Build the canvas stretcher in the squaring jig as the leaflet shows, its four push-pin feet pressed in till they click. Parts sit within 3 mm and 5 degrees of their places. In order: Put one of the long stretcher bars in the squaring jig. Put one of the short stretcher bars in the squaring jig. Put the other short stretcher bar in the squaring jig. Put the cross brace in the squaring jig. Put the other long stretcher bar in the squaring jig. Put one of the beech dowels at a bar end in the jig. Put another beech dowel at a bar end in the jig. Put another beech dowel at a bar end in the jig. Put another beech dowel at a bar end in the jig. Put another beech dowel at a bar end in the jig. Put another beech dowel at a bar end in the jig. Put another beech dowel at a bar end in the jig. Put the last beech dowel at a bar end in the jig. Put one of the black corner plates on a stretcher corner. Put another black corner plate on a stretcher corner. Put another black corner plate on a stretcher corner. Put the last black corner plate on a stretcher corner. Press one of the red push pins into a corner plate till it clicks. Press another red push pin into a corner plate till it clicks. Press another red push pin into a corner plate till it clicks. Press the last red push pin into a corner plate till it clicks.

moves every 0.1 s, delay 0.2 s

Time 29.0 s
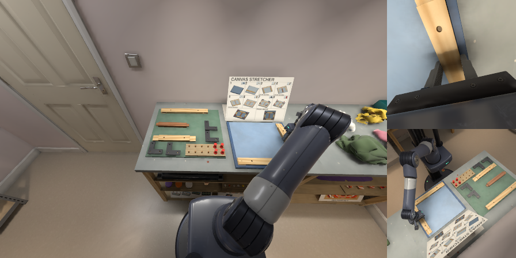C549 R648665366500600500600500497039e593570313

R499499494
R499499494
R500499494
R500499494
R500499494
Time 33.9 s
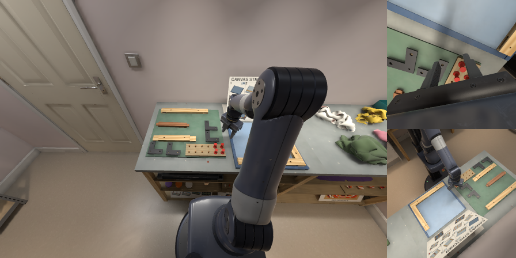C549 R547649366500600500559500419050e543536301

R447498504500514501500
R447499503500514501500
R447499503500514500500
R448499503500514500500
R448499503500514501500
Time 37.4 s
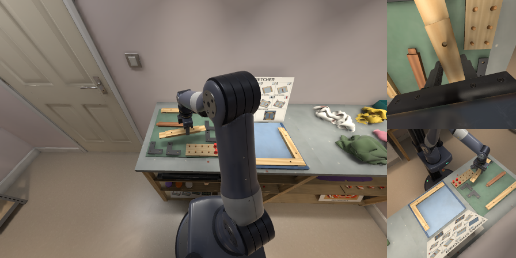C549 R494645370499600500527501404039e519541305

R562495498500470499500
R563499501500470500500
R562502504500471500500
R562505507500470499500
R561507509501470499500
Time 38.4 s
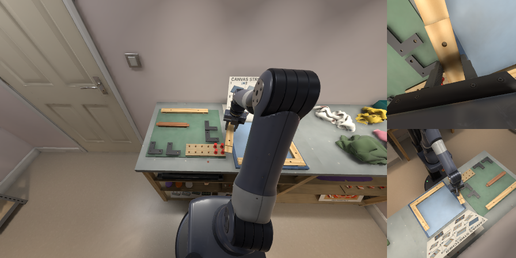C549 R558649374499600500598501479039e545539306

R515526503500493499500
R504516501
hold
hold
hold
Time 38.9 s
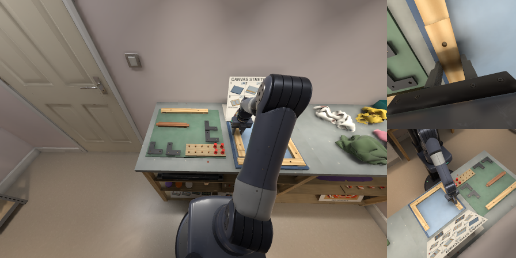C549 R569662376500600500600500498039e553547315

R500499499
hold
hold
R499500499
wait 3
R500502499
R499505498
R499507498
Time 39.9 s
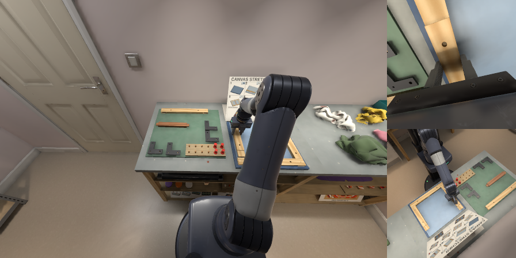C549 R569662376500600500600500497039e553547315

R500507498
R500505499
hold
hold
hold
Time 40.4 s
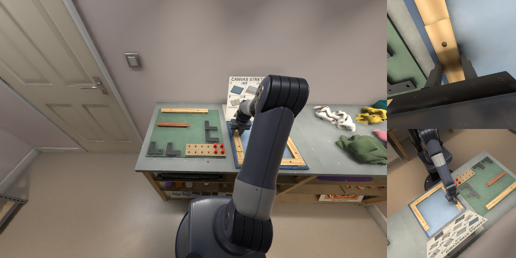C549 R569665376500600500600500497039e553549317

R500499498
R499499496
R498500495
R499500494
R499500494
R500500494
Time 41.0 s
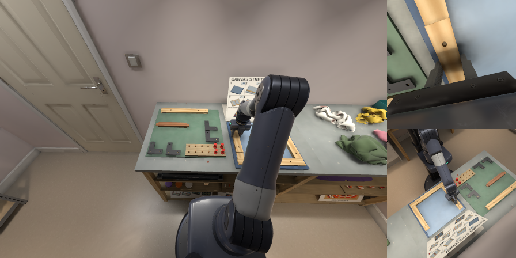C549 R568665374500600500600500497039e553548316

R500500494
R500500493
R500500493
R500500494
R500500494
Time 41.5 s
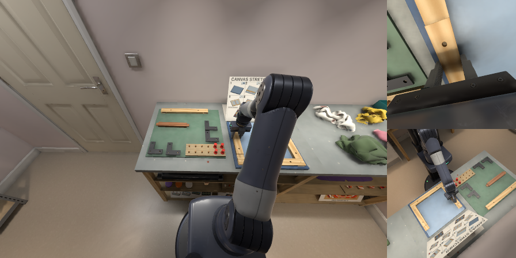C549 R568665371500600500600500498039e553547314

R500500494
R500500494
R500500494
R500500493
R500500493
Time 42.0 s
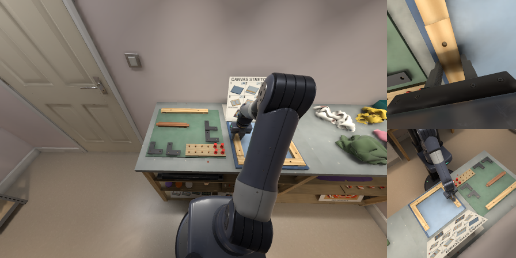C549 R568665369500600500600500498039e552545313

R500500494
R500500495
R500500494
R501500493
R500499499500500500500
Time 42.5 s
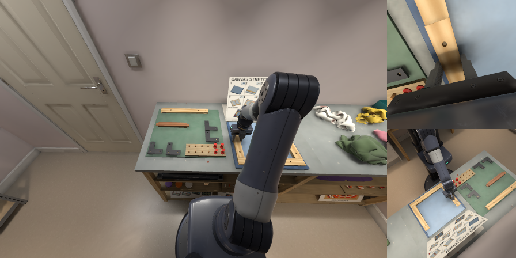C549 R568665366500600500600500497039e552544311

R500499500
hold
hold
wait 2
R500500500500500500511
hold
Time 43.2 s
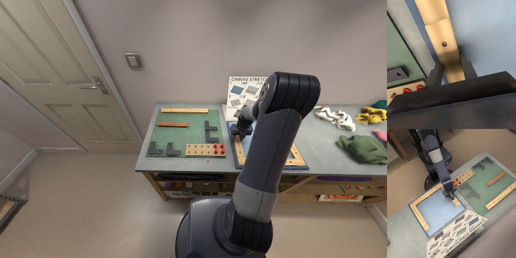C549 R568665366500600500600500497039e552544311

hold
hold
R500498499
R500489499
R498479500500499501500
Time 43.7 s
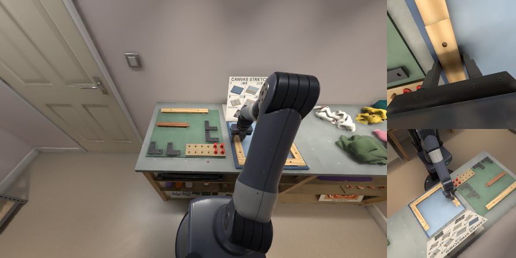C549 R568665366500600500600500497050e552544311

R487471504500494500500
R474469508500488500500
R461476513500483500500
R453486516500479500500
R448493517500477500500
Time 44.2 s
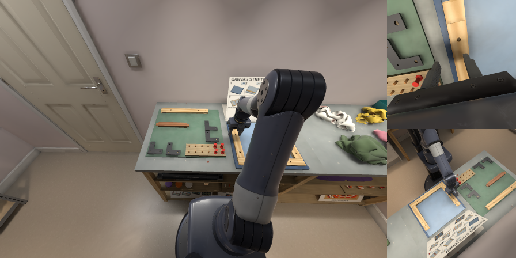C549 R560653369500600501600500510050e548540306

R446496517500476500500
R446497518500476501500
R448498518500476501500
R448499517500476501500
R448499517500477500500
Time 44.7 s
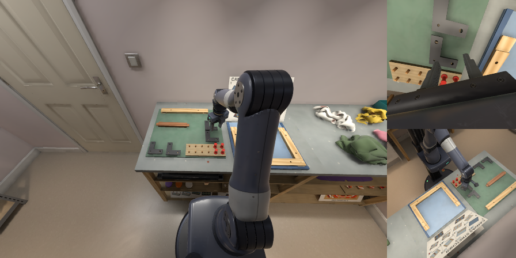C549 R532650379500600500586500551050e536541309

R448498517500477500500
R448499517501476501500
R447499517501476501500
R449499517500477501500
R448500518500477500500
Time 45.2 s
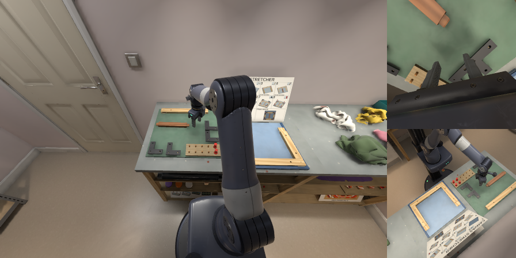C549 R503649389500600500555500584050e523549317

R449503517501477500500
R450508516501477501500
R455513514500479501500
R470516510500486501500
R485516505501493501500
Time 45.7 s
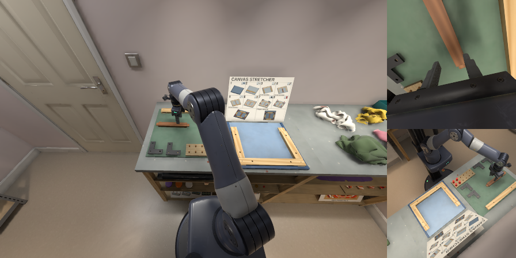C549 R475652399500600500514500599050e509563325

R495509501
R499503500
R501499500500500500500
hold
hold
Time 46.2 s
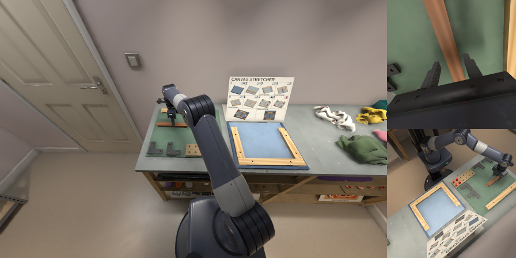C549 R469658401500600500504500600050e503572329

hold
hold
R502499499
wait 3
R501508499
R502517499
